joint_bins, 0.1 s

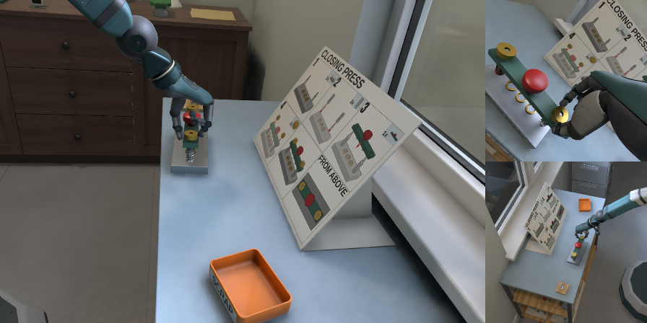R joints 15 29 106 8 0, 631 -133 96, 0 0 -100, 97 -25 0, 20, tips 11 21 125, 19 67 126, 7 44 71. Torso joints 485. Camera 287 -837 502, 49 71 -51, 85 -51 10

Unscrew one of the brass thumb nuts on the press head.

128 128 128 128 128 28 128 133 128 128 124 127 128 128 128 128
